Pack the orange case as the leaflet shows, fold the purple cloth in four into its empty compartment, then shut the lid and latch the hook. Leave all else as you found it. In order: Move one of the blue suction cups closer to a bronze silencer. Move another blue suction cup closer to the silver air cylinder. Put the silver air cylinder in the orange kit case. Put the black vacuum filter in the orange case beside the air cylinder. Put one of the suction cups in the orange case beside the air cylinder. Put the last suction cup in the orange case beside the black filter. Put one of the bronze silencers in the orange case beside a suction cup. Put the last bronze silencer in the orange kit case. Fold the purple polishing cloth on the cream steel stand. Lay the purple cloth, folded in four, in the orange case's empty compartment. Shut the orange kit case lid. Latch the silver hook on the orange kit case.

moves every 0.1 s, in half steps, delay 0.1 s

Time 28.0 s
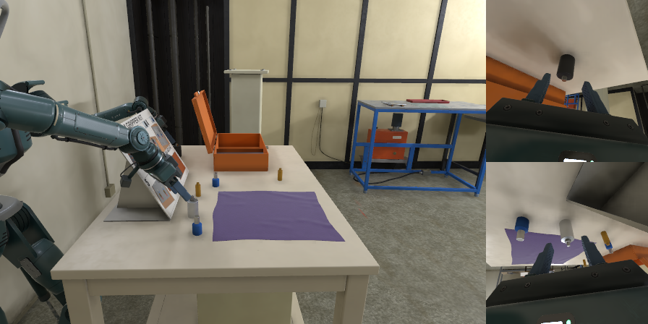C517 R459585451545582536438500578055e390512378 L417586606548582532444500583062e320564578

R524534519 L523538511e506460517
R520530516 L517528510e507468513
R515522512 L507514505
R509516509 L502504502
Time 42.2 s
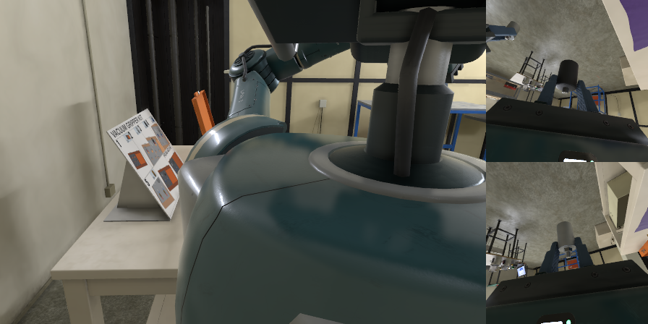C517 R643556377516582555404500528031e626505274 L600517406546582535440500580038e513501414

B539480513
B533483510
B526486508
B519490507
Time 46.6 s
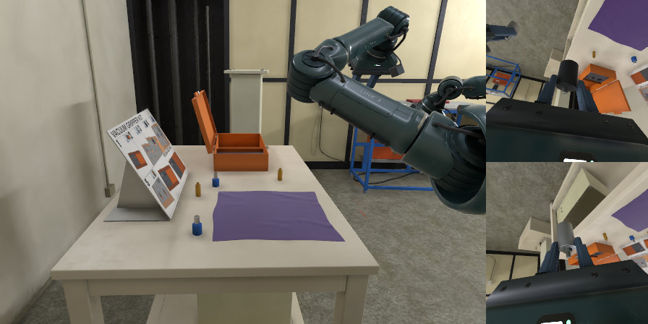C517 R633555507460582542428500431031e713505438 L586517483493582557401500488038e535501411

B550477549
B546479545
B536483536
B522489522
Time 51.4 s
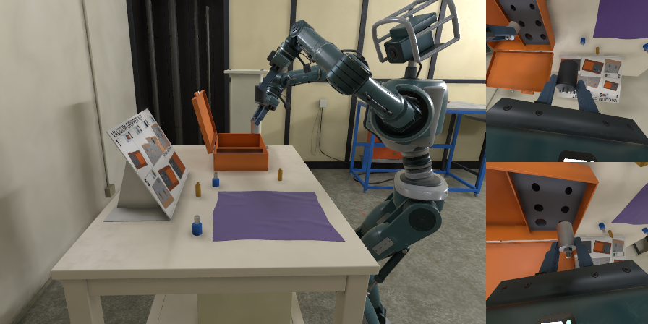C517 R509556573448582476542500409031e601505626 L516517521444582512479500402038e568501448

B527481550
B521485539
B514490526
B506495512
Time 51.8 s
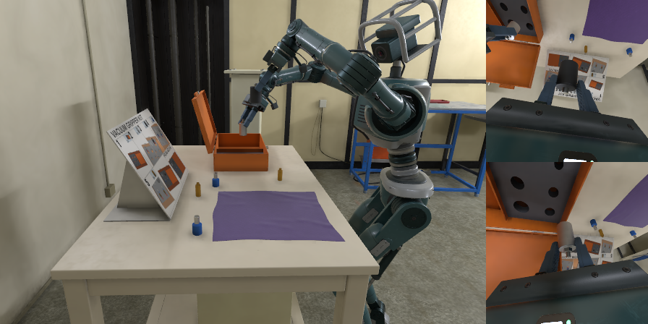C517 R500556564452582470553500415031e584505628 L513517514443582505491500400038e573501448

hold
hold
hold
hold
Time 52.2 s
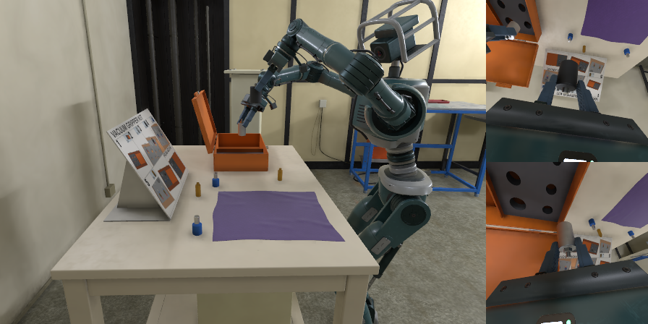C517 R500556564451582470553500415031e584505628 L513517513443582504492500400038e574501448

hold
hold
R492508501500504500500
R481522504500510500500
R465544508500520500500
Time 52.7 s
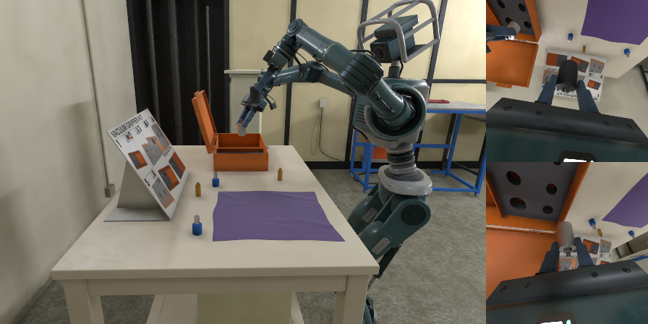C517 R499557564451582470551500414031e583506627 L513517513443582504492500400038e574501448

R450560512500530500500
R442568513500534502500
R444566514500532502500
R458550511500524502500
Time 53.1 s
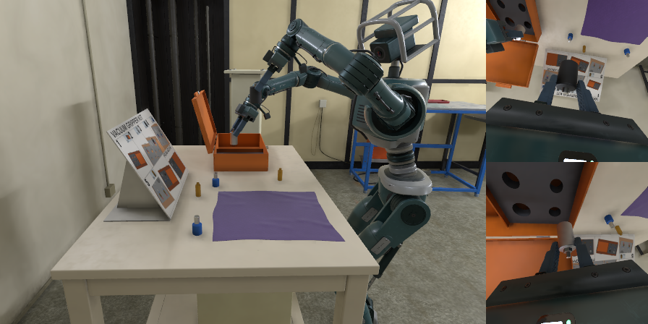C517 R488570567446582481533500406031e579514617 L513517513443582504492500400038e574501448

R475530507500516502500
R488512503
R496504500500504500500
R500500500
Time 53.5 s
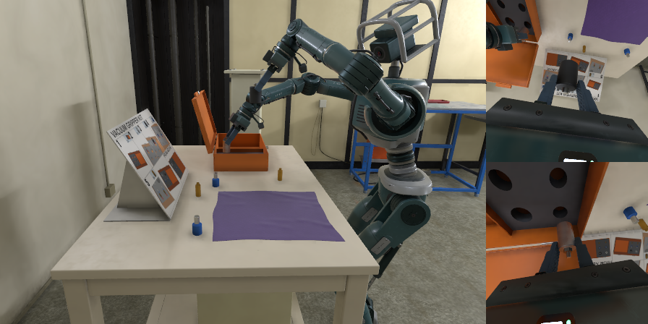C517 R483576568444582486523500403031e578518613 L513517513443582504492500400038e574501448

hold
hold
hold
R500510502
R500522504
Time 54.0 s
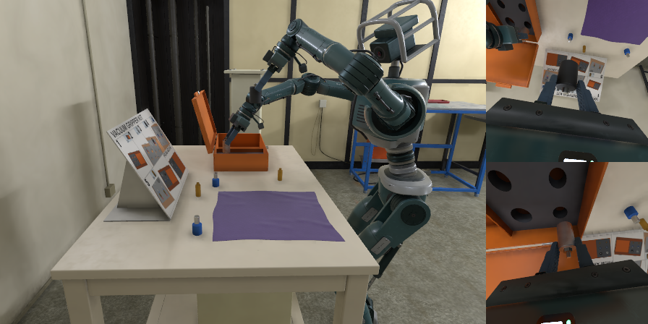C517 R483576568444582487522500403031e578518613 L513517513443582504492500400038e574501448

R499532506
R501534506
R502532504
R500528502
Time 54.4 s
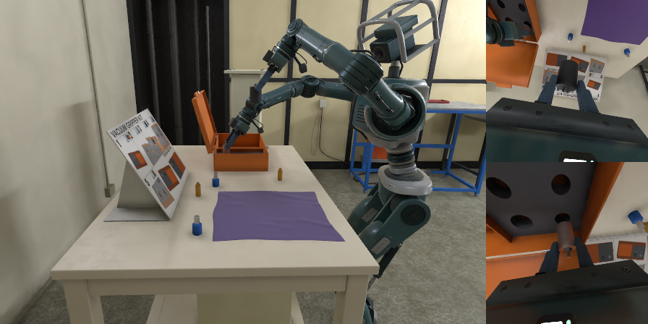C517 R483583570444582487522500403031e577522614 L513517513443582504492500400038e574501448

R500530500
R500534498
R500532498
R500526500
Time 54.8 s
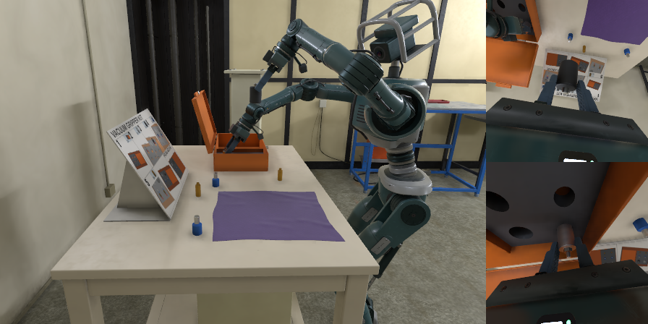C517 R483589570444582487522500403031e577526613 L513517513443582504492500400038e574501448

R502516500
hold
hold
hold
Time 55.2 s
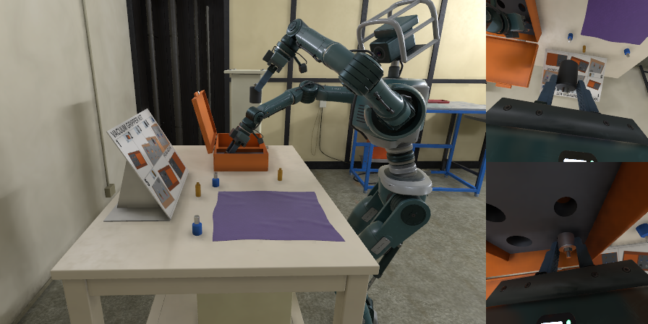C517 R483592570444582487522500403031e577527613 L513517513443582504492500400038e574501448

R500500500500500500513 L497506510
R500498500 L491516521500502500500
R500488500 L485530539500504500500
R500472500 L478542554500506500500
R502446502 L472552569500506500500
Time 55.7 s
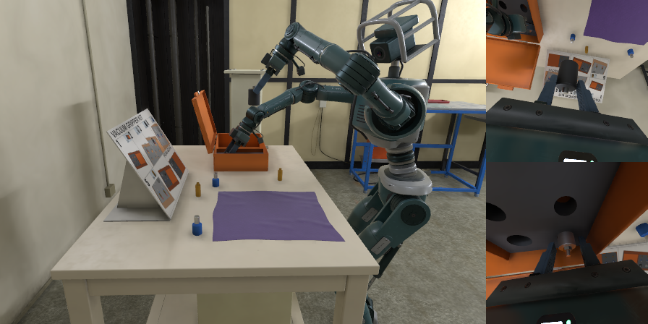C517 R483591570444582487522500403044e577525613 L511522519443582505490499401038e570501452

R511426507 L469556577500506500500
R533428524500504498500e516426538 L471560579500506500500
R558444541500510496500 L471560579502508500500
R574466557501514494500 L469560579502508500500
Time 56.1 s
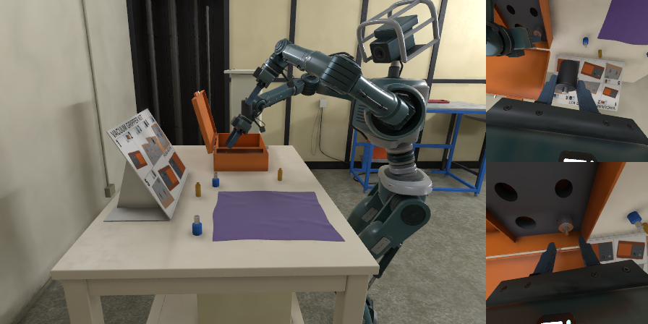C517 R488577573444582488520500402044e580511621 L505534535444582508486499401038e561503463

R585480564501516492500 L468560581500508502500
R589488569501518492500 L468560581500508502500e468508567
R591488569499518492500 L471560579500508500500e470514567
R591490569499518492500e552456569 L471558577502506500500
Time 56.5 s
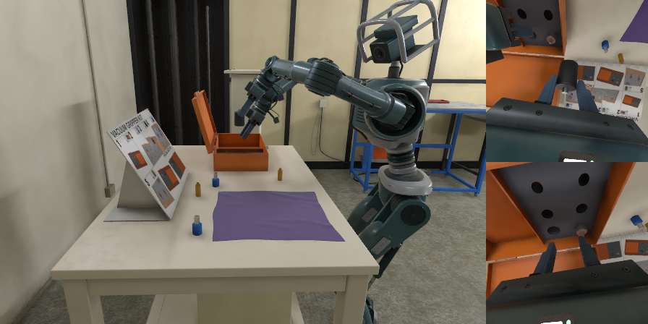C517 R503572583446584494511499401044e587500631 L499545550444582511481499402038e556505473

R591490569501518492500e552472573 L469560579502506500500
R589488569501518492500 L469560579500508500500
R589488567501516492500e560484572 L469558579500508502500
R591488567501516492500e562496574 L469558579500508502500
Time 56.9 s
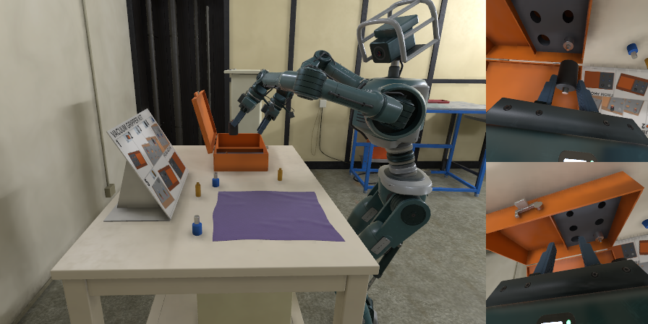C517 R522569597450586500498499400044e599492645 L493558567445582514476500403038e550510489

R591488567501518492500 L469558577500506500500
R589488567501518492500e570504569 L471554571502506500500
R589488567501518492500e572516569 L475548561502506500500
R583488564501516494500 L481534544
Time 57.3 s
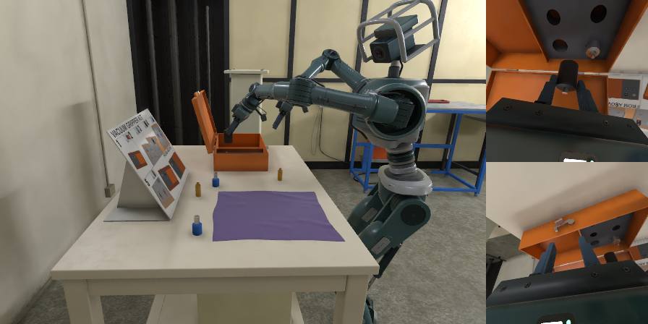C517 R544566612455589506484499401044e617492664 L486572584445582517470500404038e548521509

R574490555499514494500e568522554 L489520529500502502500
R556494541501512494500e547528542 L495506511500502502500
R535496526500508496500e531524528 L498502504
R515500512
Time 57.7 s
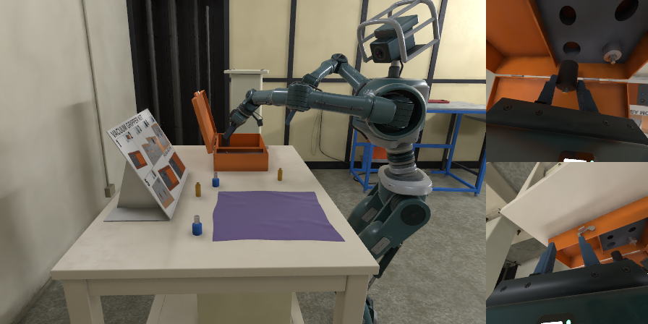C517 R557564622458590510476499403044e627496671 L484576590445582518469500405038e549523514

R506500503
R500500500
hold
hold
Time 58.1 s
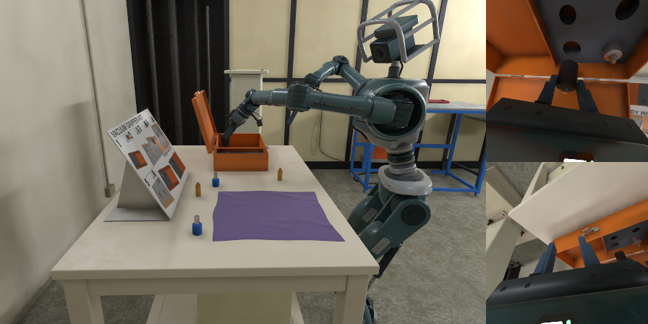C517 R559564623459591511474500403044e629498673 L484576590445582518469500405038e549523514

L502510498
L504524498
L504538498
L504540498
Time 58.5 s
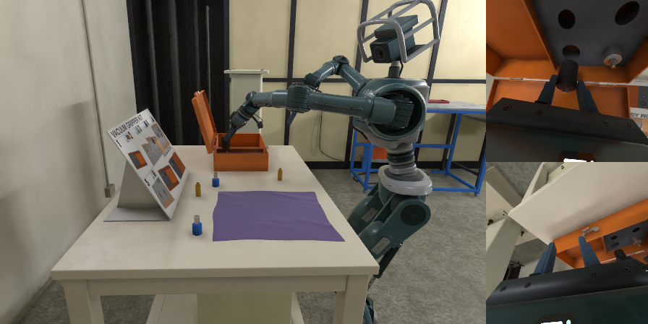C517 R559564623459591511474500403044e629497673 L484579590445582518469500405038e549524514

L504536500
L502532500
L500532500
L500534500
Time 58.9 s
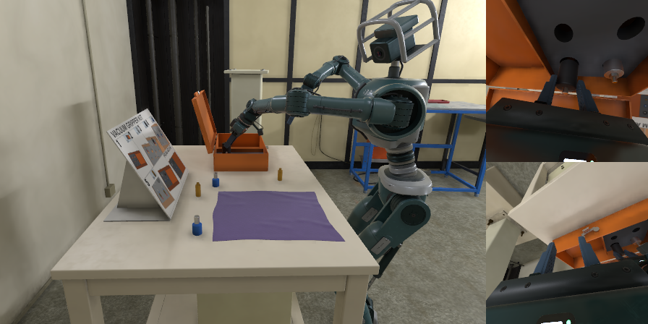C517 R559564623459591511474500403044e629497673 L485587590445582518468500405038e549528514

L500536498
L500528500
L500516500
hold
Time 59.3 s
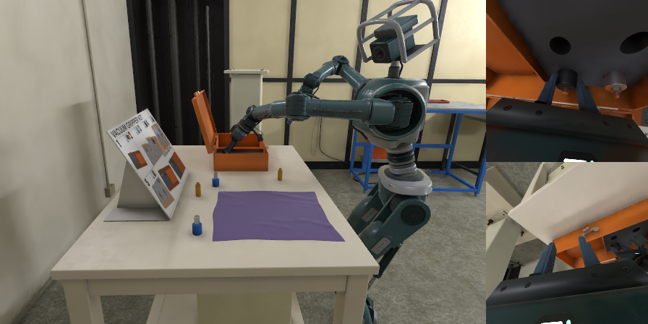C517 R559564623459591511474500403044e629497673 L485593590445582518469500405038e549531514

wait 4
L500498502
hold
hold
hold
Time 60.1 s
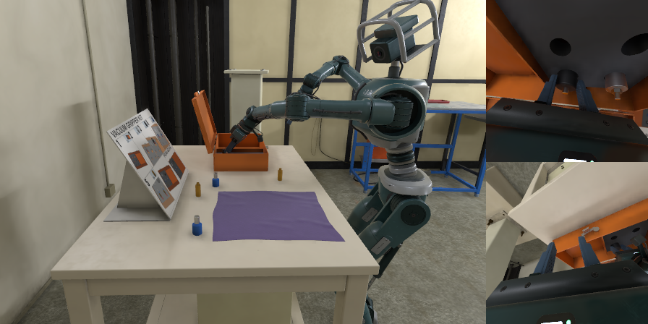C517 R559564623459591511474500403044e629497673 L485593590445582518469500405038e549531515

R497502490500496500500 L500500500500500500514
R495506473500490500500 L500498500
R490512448500482500500 L500486500
R487516426500474500500 L502470500
R483520409500468500500e437488456 L504442498
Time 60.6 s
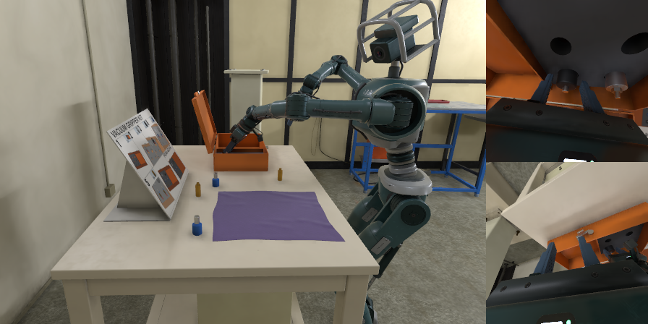C517 R557566616458591507483500401044e621496669 L485591590445582518469500405052e549530514

R481520401500464500500e433488450 L507424491
R482520397500462500500e432494446 L505432460500494498500
R482522397500462500500e434502444 L501458426500490496500
R480524397498464500500e436508442 L496484401500488496497
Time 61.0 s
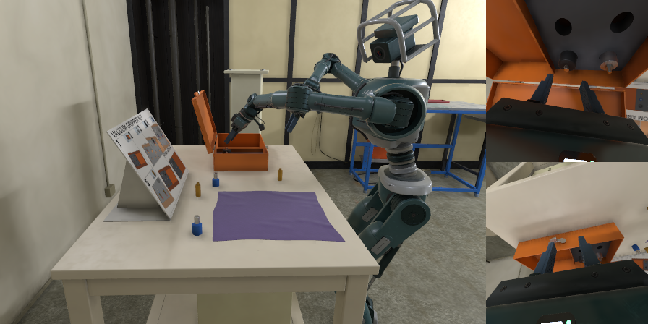C517 R553570595458591496510500400044e607495658 L486578584445582517471500404052e548522506

R480522397498464500497 L495500391500486496500
R482520397498464500500 L493506386500484496500
R484522399500462500500 L492506384500484496500
R482522399500462502500 L492506384498484496500
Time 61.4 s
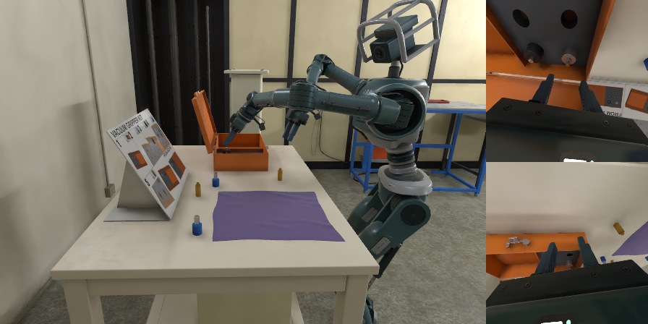C517 R549574576460591486532500405041e597497648 L485577564446583512480501402049e548520491

R482522399498464502500e454524432 L492506384498484496500
R484520397498464500500e458526429 L493506386500484496497
R484520399500464500500e462532429 L494506384500486496500
R485520406500466500500e467536436 L493506386500486496500
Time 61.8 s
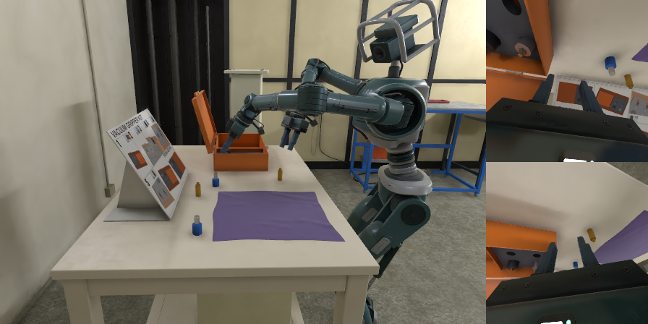C517 R545579555465591476556500417041e587503634 L483578540447585506491502400047e551520474

R486516418498470502500e474532445 L491506386498484496500
R491512441498478502500 L493506386498484496500
R494508463500486500500 L493506386500484496500
R498504482500492500500 L493506386500484496500
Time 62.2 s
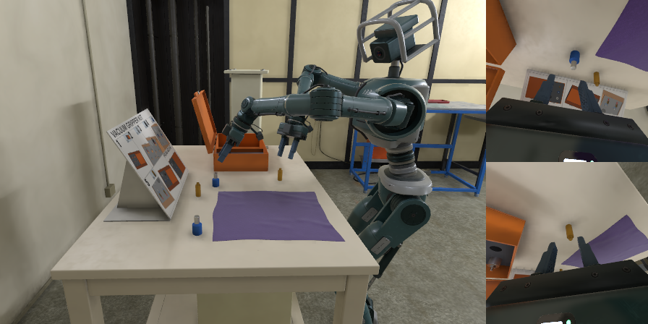C517 R542583537471591469574500432041e580510620 L481580513450586500504502400046e559522456

L494506384500484496496
L493504386498486496500e533502458
L493504386498486496500e533498464
L493504386500484496500
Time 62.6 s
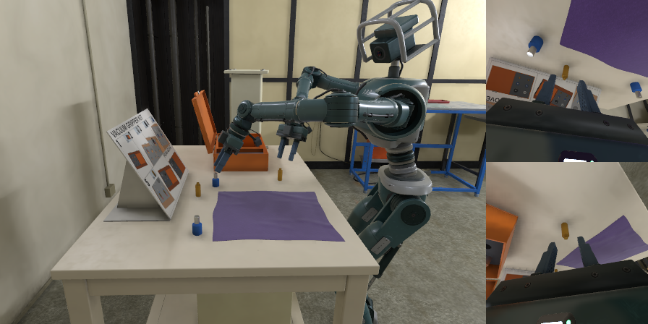C517 R542583535472591468575500434041e580511620 L479581492452588495513502401042e565523449

L494506384500484496500
L494506384500484496500
L493506386500484496497
L493506386498484496500
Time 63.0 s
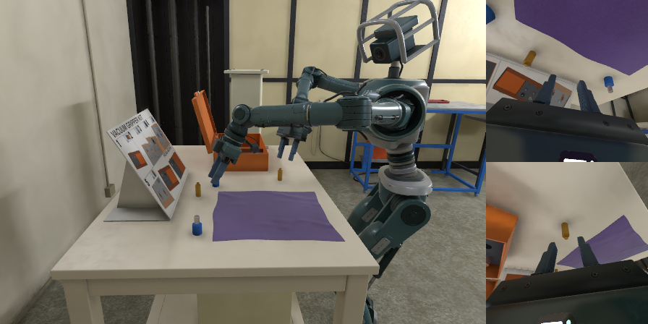C517 R542583535472591468575500434041e580511620 L478582467456589490524502403042e570525442

L495506389498484496500
L494506395500486498500
L495504405500488498500
L497502427498490498500
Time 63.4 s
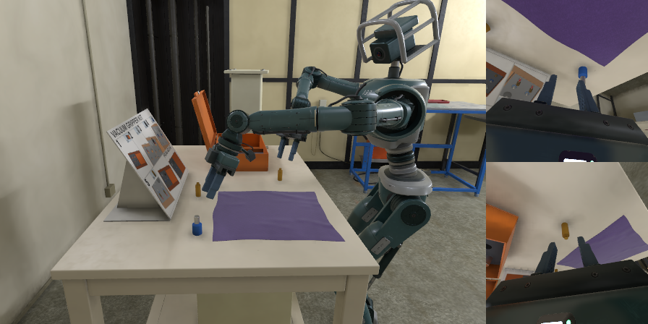C517 R542583535472591468575500434041e580511620 L476583444459590486535501406039e572527440

L497502455
L498502482500498500500
L499500494500498500500
L500500500
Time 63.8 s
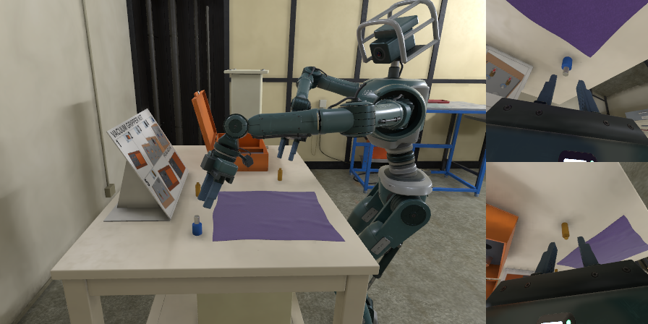C517 R542583535472591468575500434041e580511620 L475584433461591484539500408039e572528441

hold
L500502500
R496506498 L494512499
R493516495 L490526501
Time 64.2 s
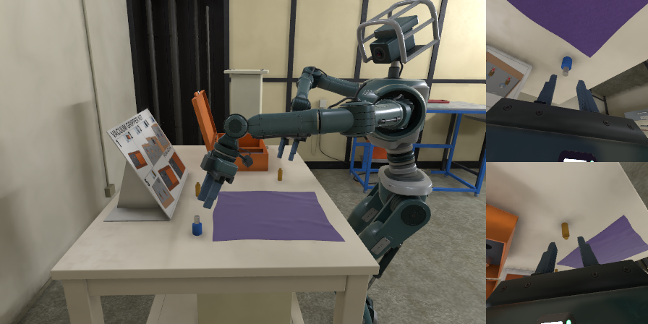C517 R542583535472591468575500434041e580511620 L475584433461591483540500408039e571528441

R487530490 L482540500
R483538488 L478548497
R486540486 L480544496
R488536486 L486532496
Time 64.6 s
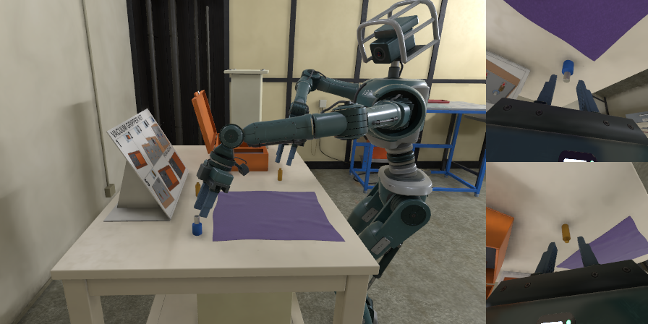C517 R539590533472591468575500434041e578516616 L471593433462591483540500408039e566532446

R491528489 L492516497
R495520493
R496510498
hold
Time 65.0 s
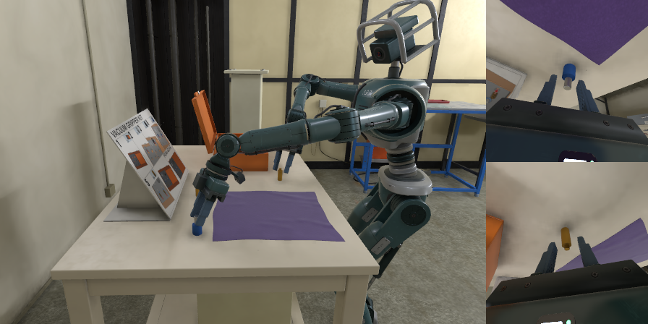C517 R537595531472591468575500434041e578520614 L470596432461591483540500408039e565533447

hold
R500500500500500500460 L500500500500500500461
hold
hold
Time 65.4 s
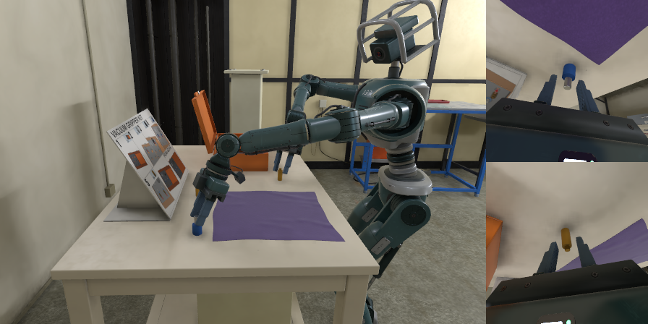C517 R537595531472591468575500434031e577520614 L470596432461591483540500408035e565533447

hold
hold
hold
hold
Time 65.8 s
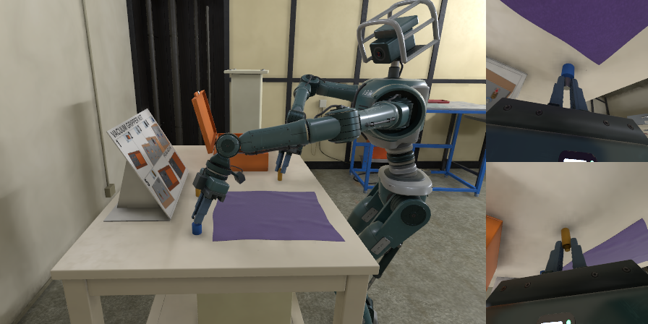C517 R537595531472591468575500434016e577520614 L470596433461591483540500408012e565533447

hold
R500488500 L500488500
R502476504500502500500 L502474504
R505466523500508500500 L503460525e509474493
R510462548500516500500 L506456549500502500500e509468491
R513464576500526500500 L509454576
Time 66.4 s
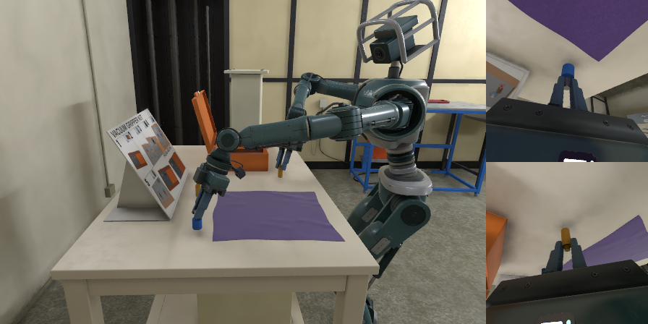C517 R538590534471591469572500431016e579514618 L470590436461591483540500408012e567528446

R519470595500532500500 L511456592500502500500
R520472601500534500500e534450570 L510456600500504500500
R522474601500536498500 L510458602
R522472601502536498500 L510458600
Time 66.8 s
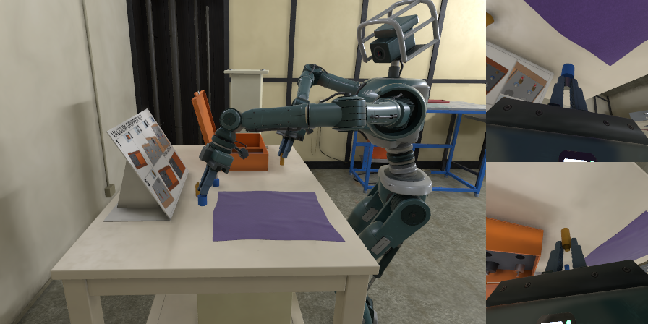C517 R542583554464590476555500416016e586504633 L473581455461590484538500407012e567524446

R520472603502536500500 L510458600500504500500
R520472603502534500500 L510458600
R522472601500534498500 L512460600500504500500
R522472601500536498500e557476563 L514466602e480474534
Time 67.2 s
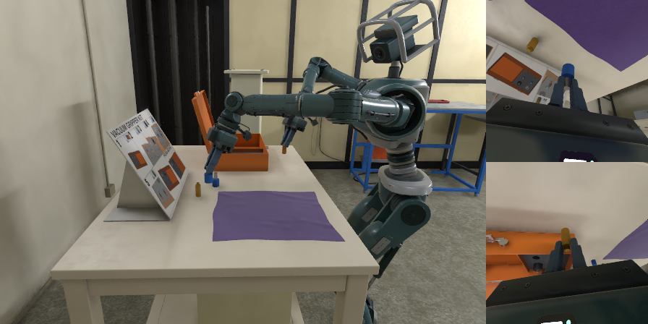C517 R547577575460590486532500405016e596498648 L475572476460590484536500407012e564520451

R522472601500536500500e561478560 L514472602502504498500e477474540
R522472601502534500500e566484558 L516480605
R522472601502534500500e568490558 L520486605500502500500
R522472601500536500500e570496555 L522492607500504500500
